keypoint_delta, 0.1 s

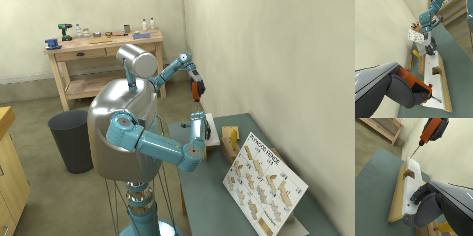R 74 923 1439, 1 100 3, 40 -3 92, 41, tips 15 19 124, 21 75 126, 4 75 125. L 61 774 1748, 2 100 -2, -62 3 79, 32, tips 27 -22 124, 16 -71 125, 4 -67 124. Base. Camera 1055, -4 47 88, 100 8 0

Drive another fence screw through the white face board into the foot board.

R501507502497499491500501499t500500500i501501501m500500500 L501512501510499491491500513t495453478i504533487m501515494 B500500500
